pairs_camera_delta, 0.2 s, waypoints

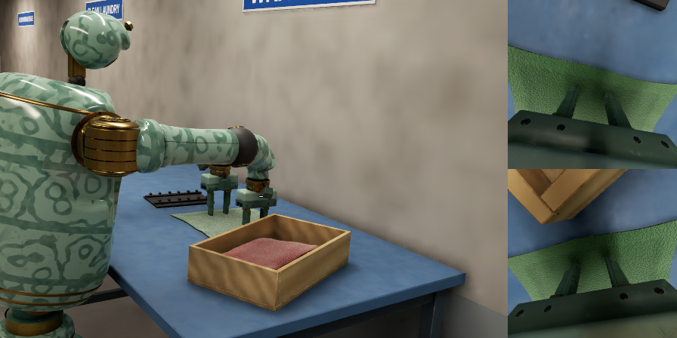R 1 177 1573, -7 98 19, -84 4 -54, 44. L -114 134 1749, -5 98 20, 84 -6 54, 44. Base. Camera 496, 6 -98 -20

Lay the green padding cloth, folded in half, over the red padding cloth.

R: position x=+0 y=+4 z=+0 rotation rx=-0.1 ry=+0.0 rz=+0.1 | L: position x=+0 y=+3 z=+1 rotation rx=+0.0 ry=+0.1 rz=+0.1 grip=+1 | base forward=+0 left=+0 turn_left=+0.0
